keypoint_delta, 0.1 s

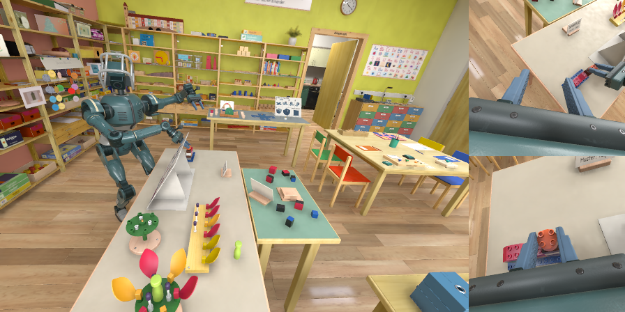R -283 580 1304, 75 66 6, 7 1 -100, 30. L -252 366 1590, 54 67 -52, -70 1 -71, 56. Base. Camera 695, 4 44 90, 100 -9 0

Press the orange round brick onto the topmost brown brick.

R500500500502500470498500530 L500500500 B500500500
